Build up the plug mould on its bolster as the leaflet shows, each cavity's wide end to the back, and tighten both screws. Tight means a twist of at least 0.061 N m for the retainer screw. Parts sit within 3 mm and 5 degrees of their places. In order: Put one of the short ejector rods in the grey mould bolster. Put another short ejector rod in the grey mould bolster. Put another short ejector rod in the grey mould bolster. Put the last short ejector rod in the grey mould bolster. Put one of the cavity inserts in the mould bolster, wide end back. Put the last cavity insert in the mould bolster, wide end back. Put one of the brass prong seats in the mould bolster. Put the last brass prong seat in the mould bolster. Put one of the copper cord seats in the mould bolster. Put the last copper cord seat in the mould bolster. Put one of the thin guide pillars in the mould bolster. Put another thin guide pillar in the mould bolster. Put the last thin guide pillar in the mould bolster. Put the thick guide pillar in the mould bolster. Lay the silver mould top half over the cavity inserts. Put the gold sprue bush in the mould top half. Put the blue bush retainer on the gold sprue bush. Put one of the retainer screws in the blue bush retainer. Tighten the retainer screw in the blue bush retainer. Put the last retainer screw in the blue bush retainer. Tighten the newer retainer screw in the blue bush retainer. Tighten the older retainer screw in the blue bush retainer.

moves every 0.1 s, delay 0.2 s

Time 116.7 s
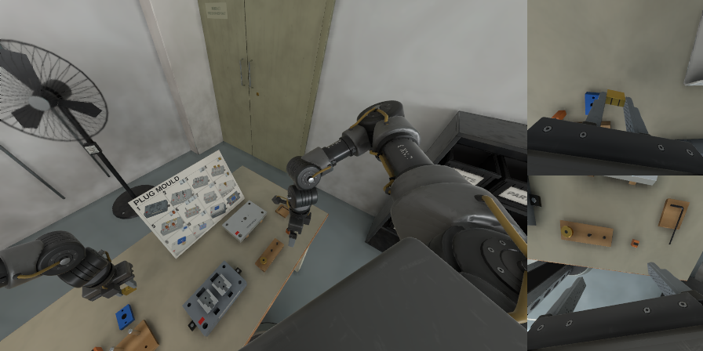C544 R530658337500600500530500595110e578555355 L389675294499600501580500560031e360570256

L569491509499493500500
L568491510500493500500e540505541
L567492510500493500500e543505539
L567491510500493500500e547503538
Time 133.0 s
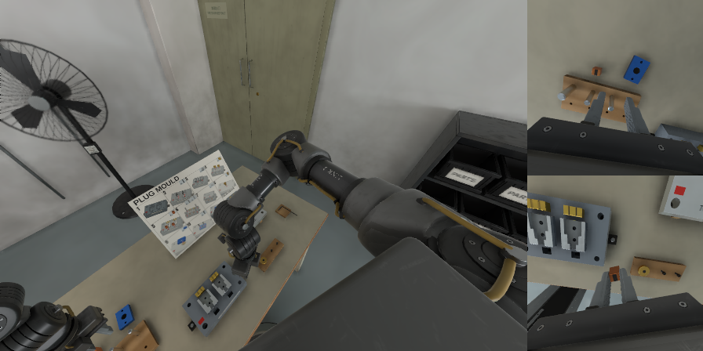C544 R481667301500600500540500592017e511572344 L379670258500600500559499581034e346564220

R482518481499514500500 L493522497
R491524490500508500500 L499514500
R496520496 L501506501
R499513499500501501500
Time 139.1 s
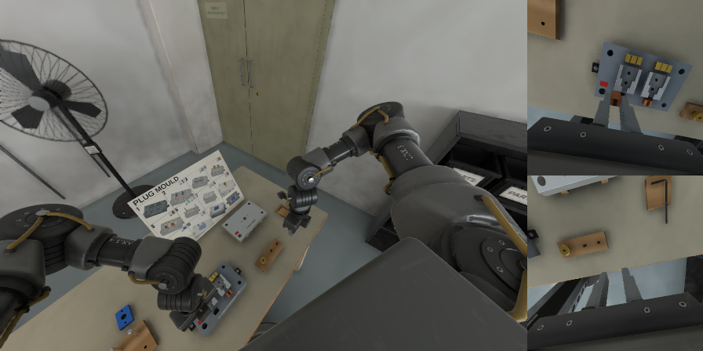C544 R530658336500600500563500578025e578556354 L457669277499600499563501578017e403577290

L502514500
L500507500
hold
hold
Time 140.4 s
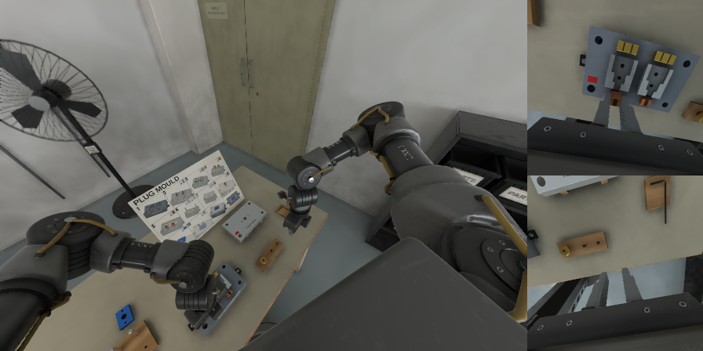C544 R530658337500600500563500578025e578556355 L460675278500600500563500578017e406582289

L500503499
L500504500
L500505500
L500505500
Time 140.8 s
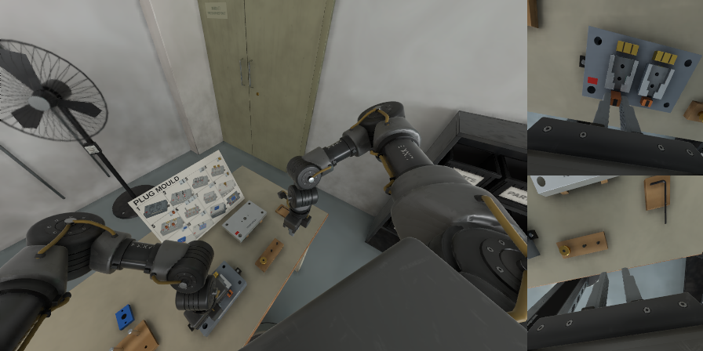C544 R530658337500600500563500578025e578556355 L460676278500600500564500577017e406583289

L500505500501500500500
L500505500
L500505500
L500505500
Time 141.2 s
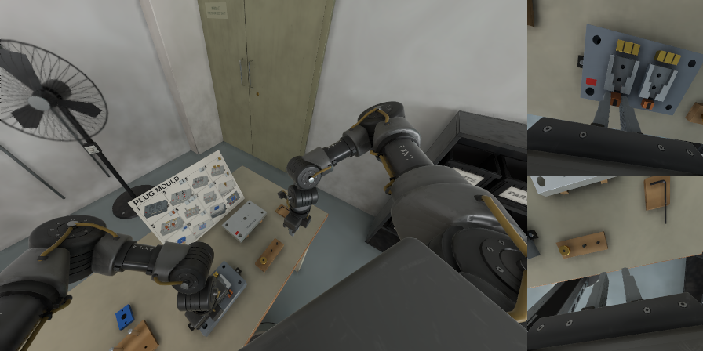C544 R530658337500600500563500578025e578556354 L460678278500600500564500577017e406585288

L500505500
hold
L500501500
hold
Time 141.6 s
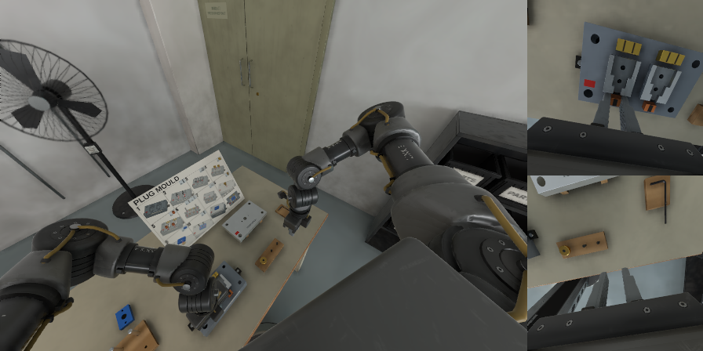C544 R530658337500600500563500578025e578556355 L460680278500600500564500577017e406586288

hold
L500500500500500500510
L500500500500500500508
hold
hold
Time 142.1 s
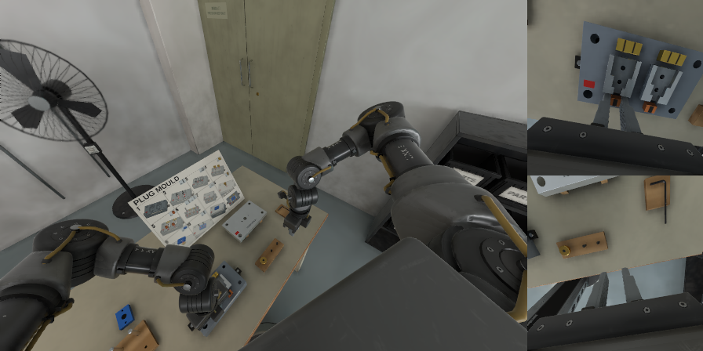C544 R530658337500600500563500578025e578556355 L460680278500600500564500577026e406586288

L500495499
L499486499
L495479499
L487477497
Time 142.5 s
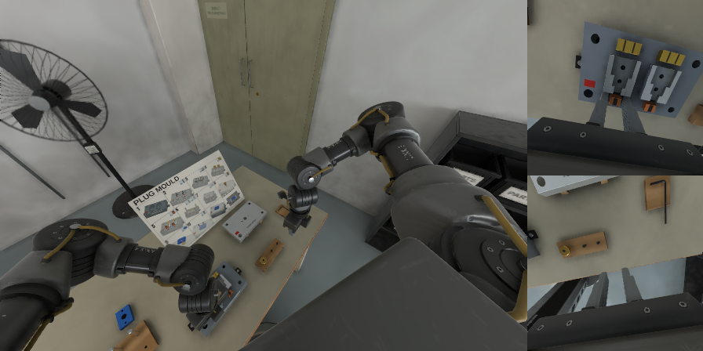C544 R530658337500600500563500578025e578556354 L460678278500600501564500577025e406584288

L472480494500500500503e473478495
L454486490
L441491487
L436493485
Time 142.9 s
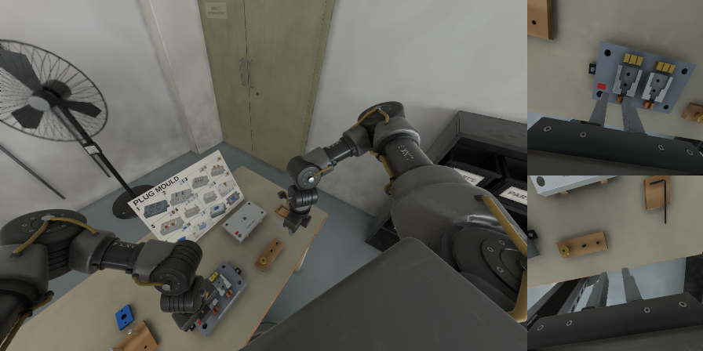C544 R530658336500600500563500578025e578556354 L449670276500600501564500576028e394576286

L433492485
L434492485499499500500e439481443
L436492486e446479440
L441492487e455481440
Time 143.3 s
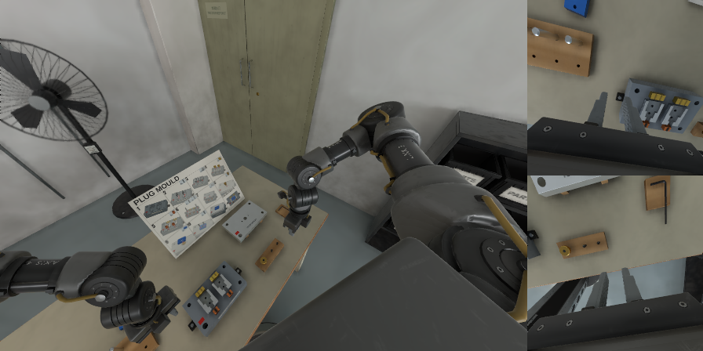C544 R530658337500600500563500578025e579556355 L422666270500600500564500577028e368570266

L452498489e468489449
L465507492e481499463
L479513496e491505479
L491515498
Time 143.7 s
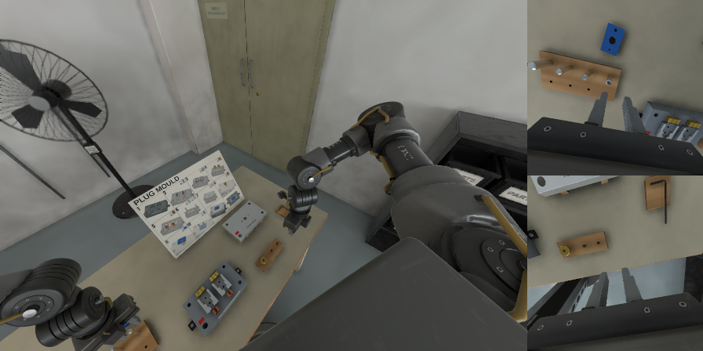C544 R530658337500600500563500578025e579556355 L402666266500600500564500577028e353565245

L498513500
hold
hold
hold
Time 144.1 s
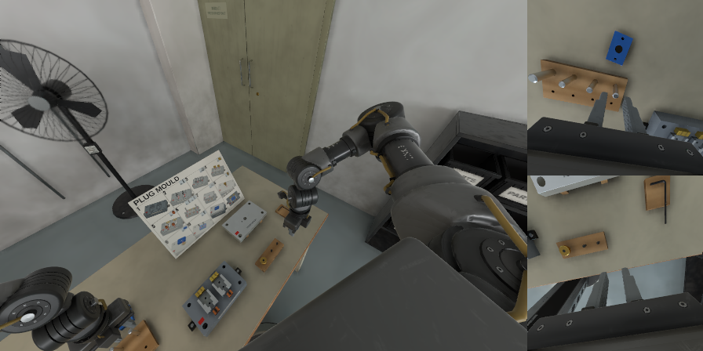C544 R530658336500600500563500578025e578556354 L399671265500600500564500577028e353568243

hold
hold
L501508500
L501515499
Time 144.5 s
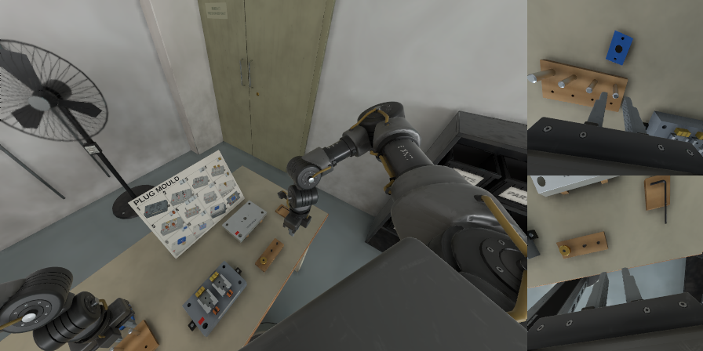C544 R530658337500600500563500578025e578556355 L399671265500600500564500577028e353568243

L500516499
L500513500501500500472
L500508500
hold
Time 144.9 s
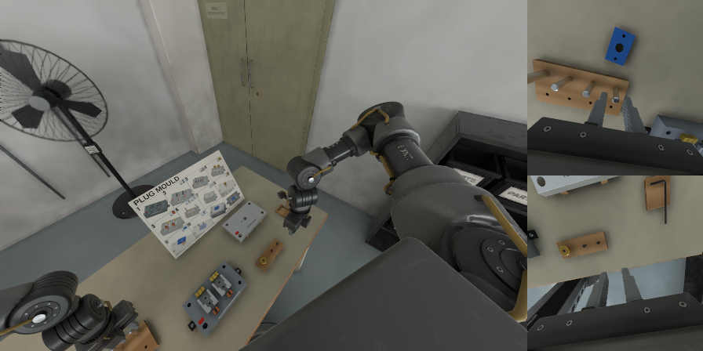C544 R530658337500600500563500578025e578556355 L399677265500600500564500577028e353572243

hold
hold
hold
hold
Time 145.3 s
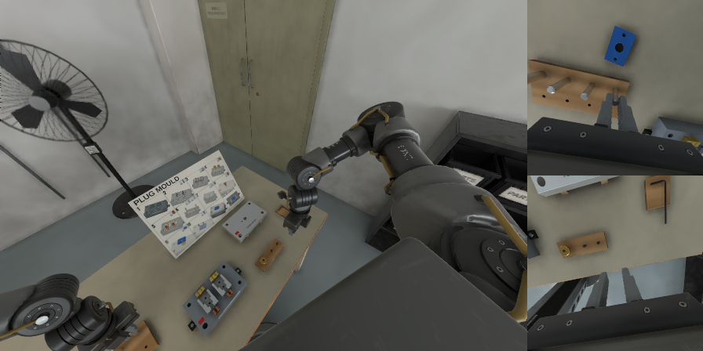C544 R530658337500600500563500578025e578556355 L399678265500600500564500577011e353573242

hold
L500492500
L501483501
L505475504
L511472508
L525478519e514486535
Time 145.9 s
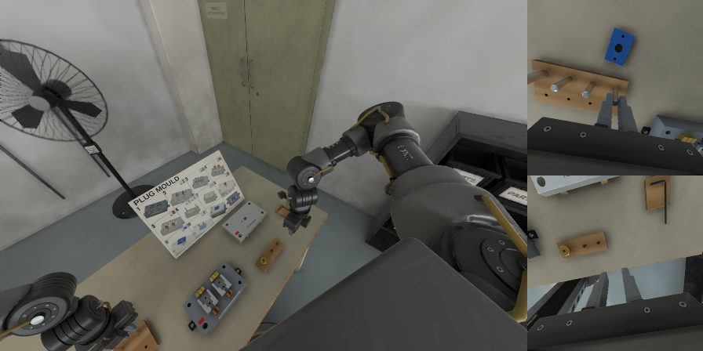C544 R530658337500600500563500578025e578556355 L400673266500600501564499577011e353569243

L538486530e529491554
L549492539
L555493544
L557493544
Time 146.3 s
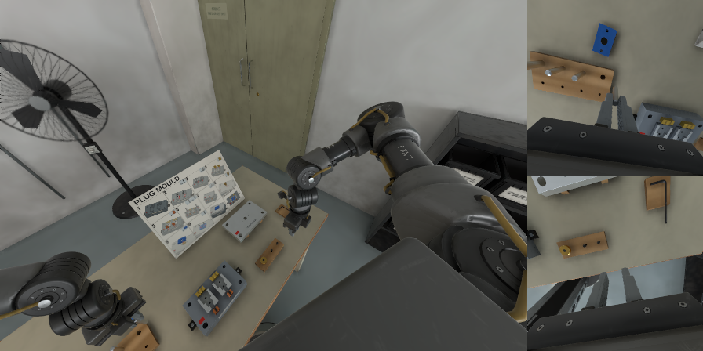C544 R530658337500600500563500578025e578556355 L411665275500600501564500577011e363565262

L558493543
L558493543e557496546
L556493543
L553493542
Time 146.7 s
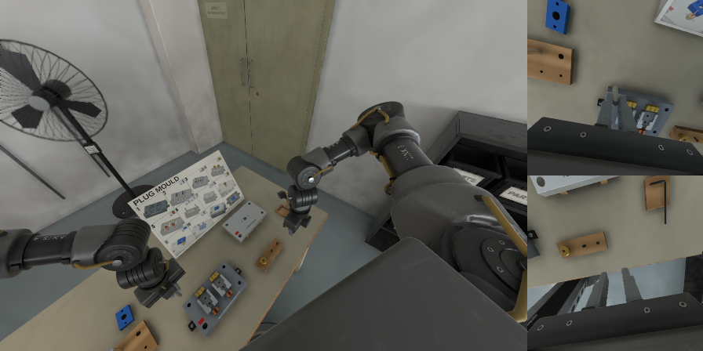C544 R530658337500600500563500578025e578556355 L435663292500600500564500577011e386565283

L549495538
L537503529
L525511519
L512516509
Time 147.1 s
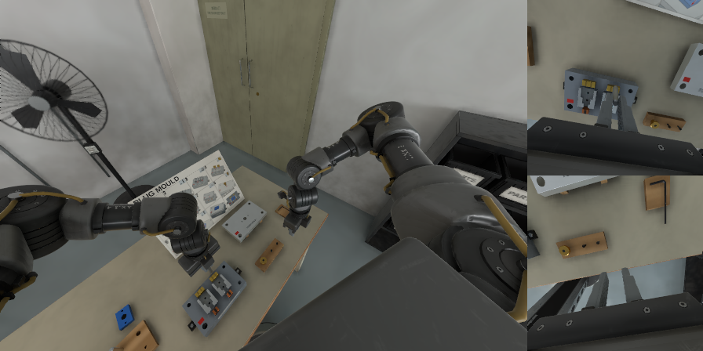C544 R530658336500600500563500578025e578556354 L456660309500600500564500577011e406565293

L503516503
L500511500
hold
hold
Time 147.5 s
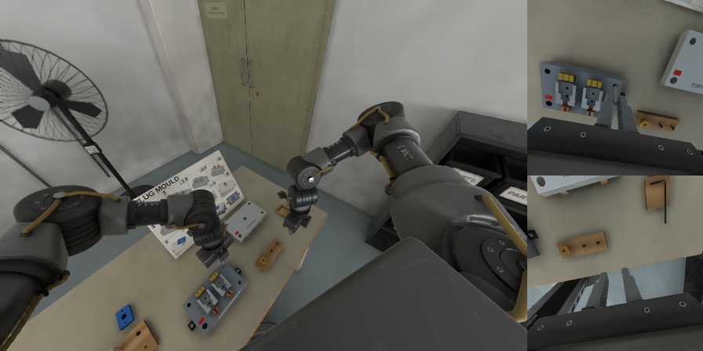C544 R530658337500600500563500578025e578556355 L461667312500600500564500577011e411570294

hold
L499500500
hold
hold
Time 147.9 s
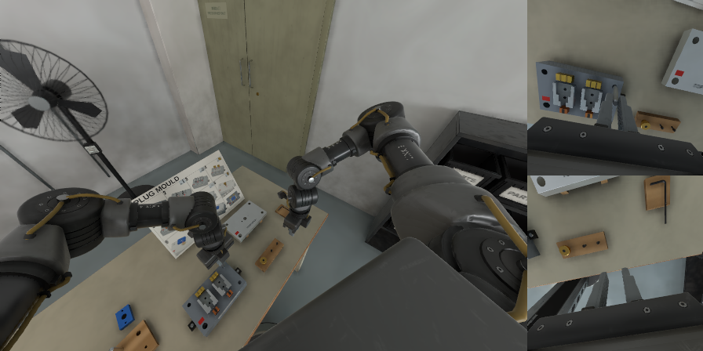C544 R530658337500600500563500578025e578556355 L462667312500600500564500577011e411570294

hold
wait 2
L499501499499500500500
L499503499
L499504500
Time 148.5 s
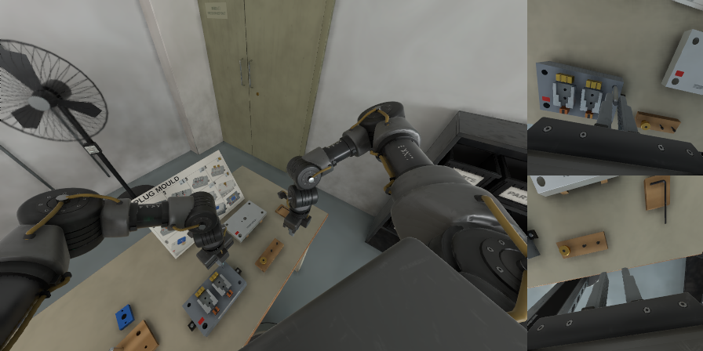C544 R530658337500600500563500578025e578556355 L461667312500600500564500577011e411570294

L500505500
L500505500
L500506500
L500505500
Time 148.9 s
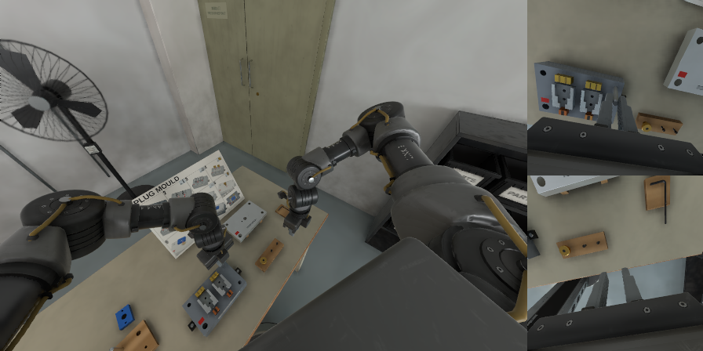C544 R530658337500600500563500578025e578556355 L461669312500600500564500577011e411572294

L500505500
L500505500
L500506500
L500506500
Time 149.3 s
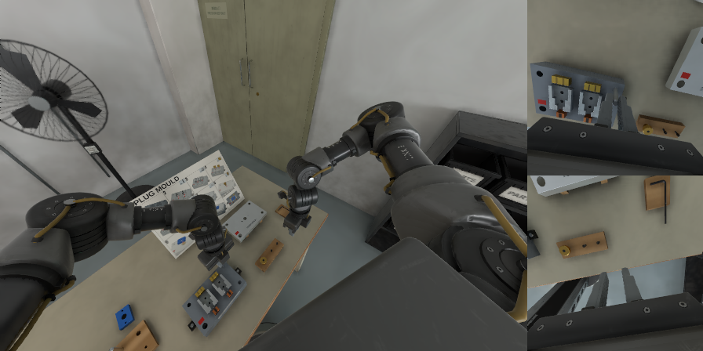C544 R530658337500600500563500578025e578556355 L461672312500600499564500577011e411573294

L500505500
L500505500
L499505499
L499505499
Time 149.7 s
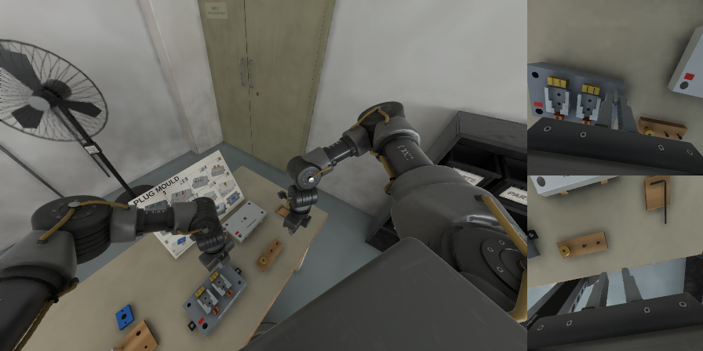C544 R530658337500600500563500578025e578556355 L461674312500600499564500577011e412575294

L499506500
L500506500
hold
hold
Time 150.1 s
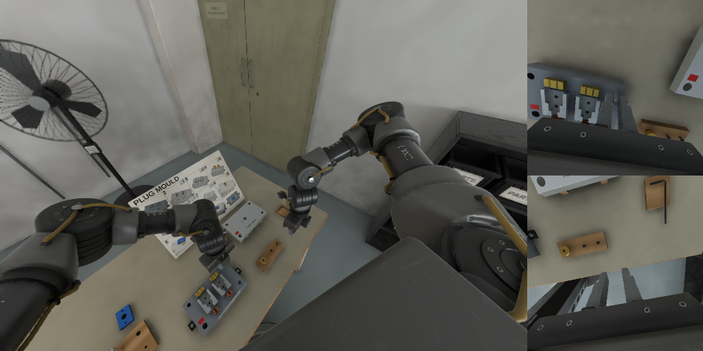C544 R530658337500600500563500578025e578556355 L461676312500600499564500577011e412577293

hold
L499500500500500500510
hold
hold
hold
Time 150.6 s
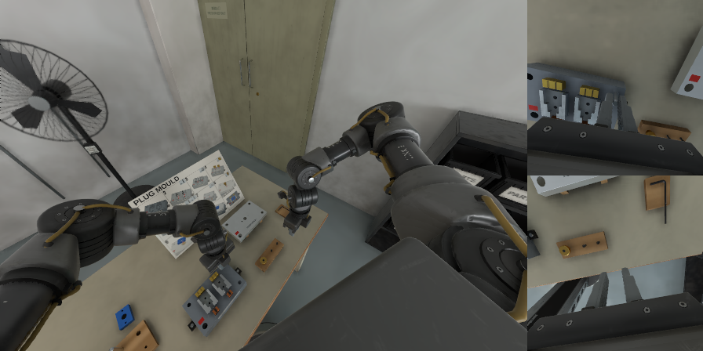C544 R530658337500600500563500578025e578556355 L461677312500600499564500577019e412577293

L500495499
L501486499e499487503
L497479497
L492475493
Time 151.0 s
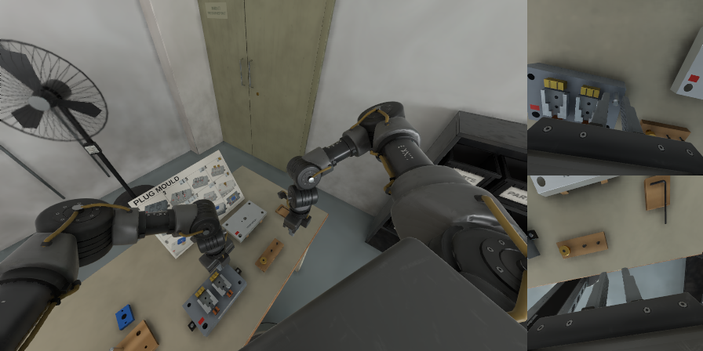C544 R530658337500600500563500578025e578556354 L461674312500600500564500577021e412575294

L481480484500500500507
L467488473
L456496463
L449497458
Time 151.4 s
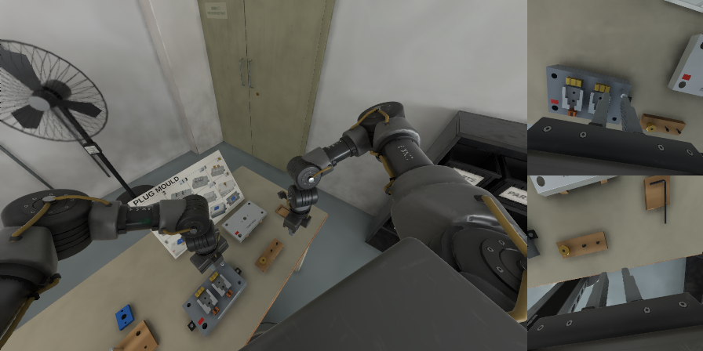C544 R530658336500600500563500578025e578556354 L453666306500600500564500577021e402569291

L448498457e447495468
L447498456e448494463
L448498456e449493458
L448498456
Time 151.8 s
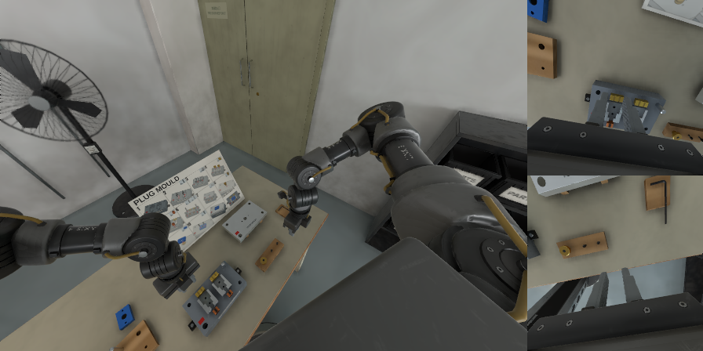C544 R530658337500600500563500578025e578556355 L432665289500600500564500577028e380567278

L448499456
L447499455
L448498457
L453498460
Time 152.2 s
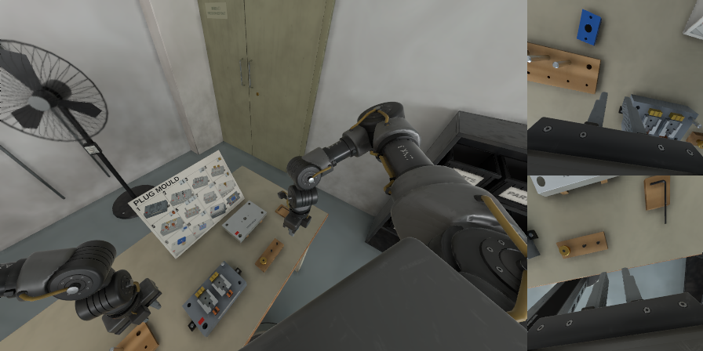C544 R530658337500600500563500578025e578556354 L410665271500600500564500577028e359565255

L461502467e478495444
L472510476e486500459
L483515487
L492517494
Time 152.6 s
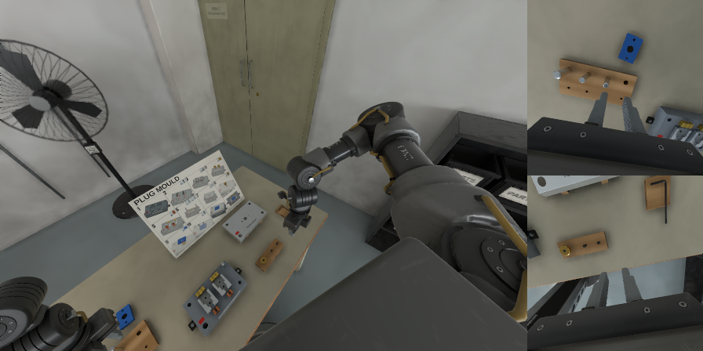C544 R530658337500600500563500578025e578556355 L393666257500600500564500577028e348564232

L497513498
L500507500
hold
hold
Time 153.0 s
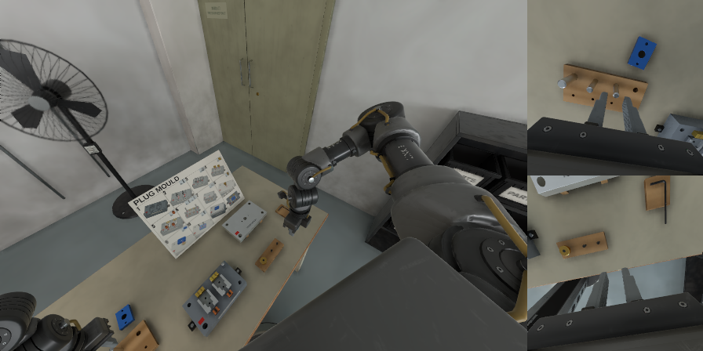C544 R530658337500600500563500578025e578556354 L391671255500600500564500577028e348567229

hold
hold
L500506500
L501513500
L501516500
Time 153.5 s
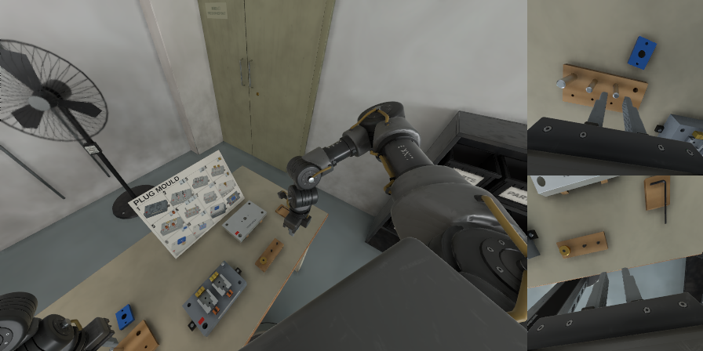C544 R530658337500600500563500578025e578556355 L391671256500600500564500577028e348567229

L500513501501499500472
L499508500
L500503500500500500500
hold
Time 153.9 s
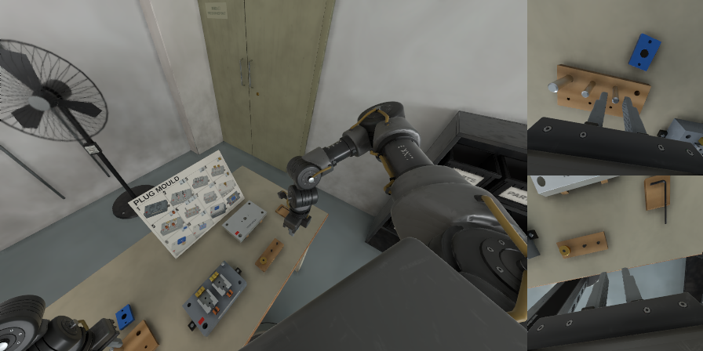C544 R530658337500600500563500578025e578556354 L391677256500600500563500578016e348571229

hold
hold
L500493500
L500485500
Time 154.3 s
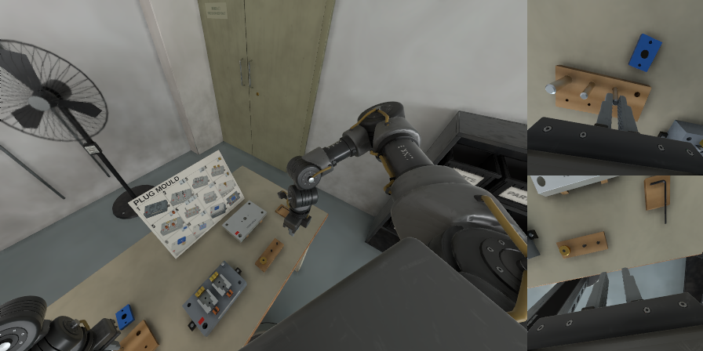C544 R530658337500600500563500578025e578556355 L391677256500600500563500577011e348571230

L503477502
L509473504e500481512
L522478511e507489529
L535486518e517497548
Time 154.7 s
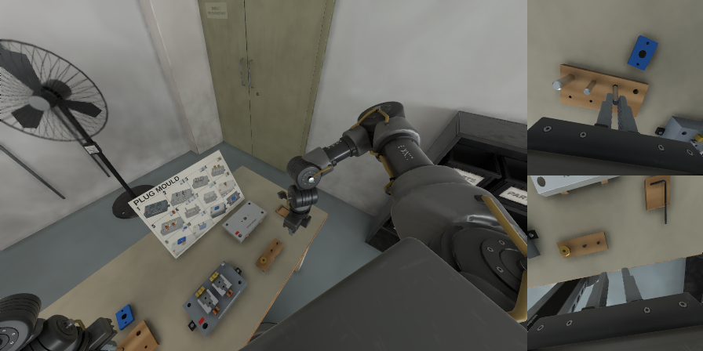C544 R530658337500600500563500578025e578556355 L392671256500600500563500577011e348566231

L548493525e528503565
L556494530
L560494531
L560494530
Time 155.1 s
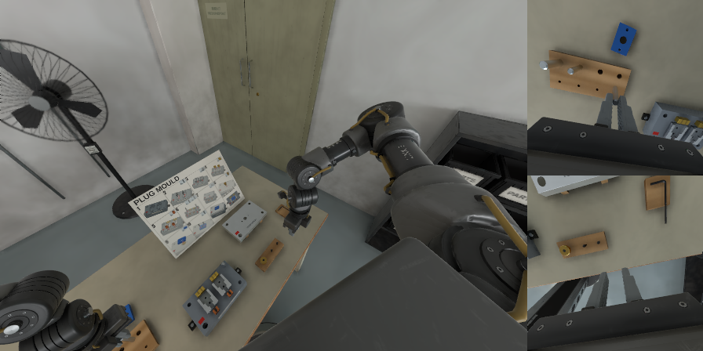C544 R530658337500600500563500578025e578556355 L408665264500600500563500577011e359566255

L561495530
L560495530e559499553
L560495531e560497546
L559495531e560497538
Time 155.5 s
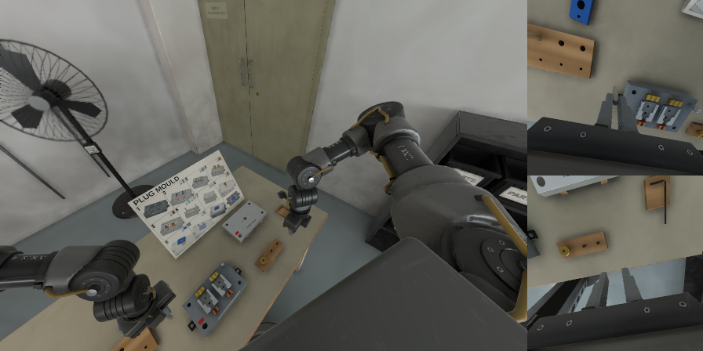C544 R530658337500600500563500578025e578556355 L433663277500600500564500577011e382567280

L560494531
L558494530
L554495527
L548497524
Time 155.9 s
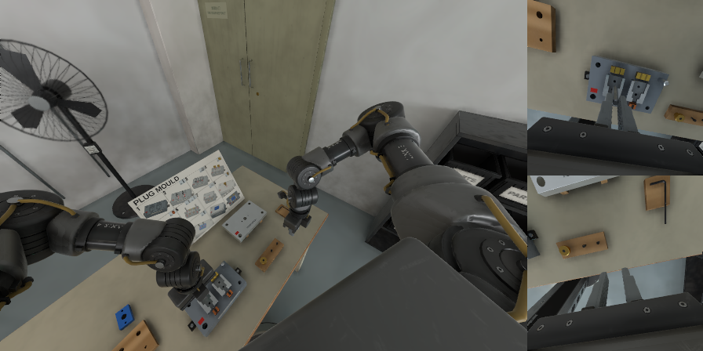C544 R530658336500600500563500578025e578556354 L458661289500600499564500577011e406566293

L535505518
L523514512
L511518506
L503515502
